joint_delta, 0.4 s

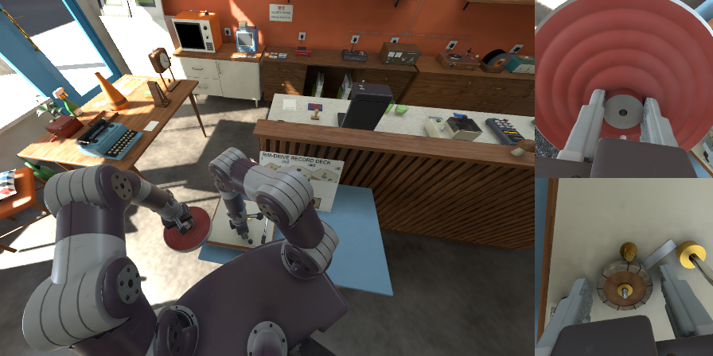R joints -22 35 56 89 -32 1 -24, 327 -84 80, 0 -1 -100, 98 -20 0, 68. L joints -10 29 35 96 -1 20 11, 419 125 192, 1 0 -100, 0 -100 0, 38. Torso joints 859. Base. Camera 7 -36 925, 51 -29 -81, -49 -87 0

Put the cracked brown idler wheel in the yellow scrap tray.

R500503497501500500500460 L500497499502500502500490 B500500500
